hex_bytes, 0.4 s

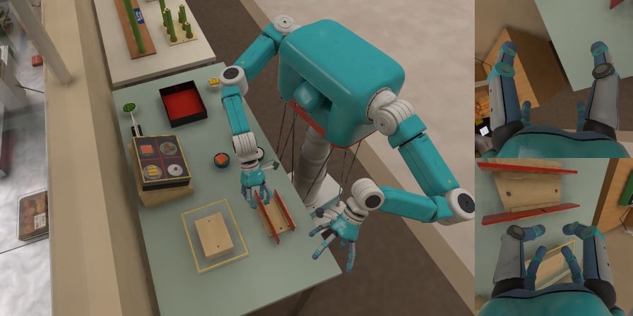R 39 988 529, 20 84 -50, -46 -38 -81, 40, tips 0 -27 123, 27 0 123, 0 27 123, -27 0 123. L 245 954 340, -39 81 -44, -58 16 80, 126, tips 0 73 123, 73 0 123, 0 -73 123, -73 0 123. Base. Camera 1107, -3 81 58, 100 3 0

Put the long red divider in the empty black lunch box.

7D77D685F800800800AE1800800800800800800800800800800800800800800800800800800000800800800800800800800800800800800800800800800
